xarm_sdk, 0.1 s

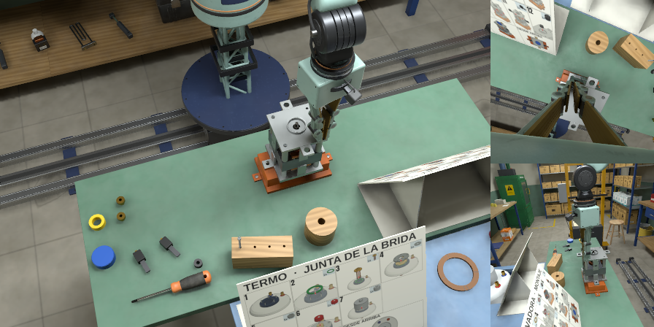R 852 -1 220, 0 0 -100, 20 -98 0, 7. Base. Camera 1534 -377 1286, -52 14 -85, 30 95 -3
arm.set_servo_cartesian([851.6, -1.5, 220.4, 180.0, 0.2, 11.7])
arm.set_gripper_position(36)
base.move(0.0, 0.0, 0.0)

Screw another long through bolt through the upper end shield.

arm.set_servo_cartesian([852.0, -0.5, 220.4, 180.1, 0.1, 11.0])
arm.set_gripper_position(0)
base.move(0.0, 0.1, 0.0)
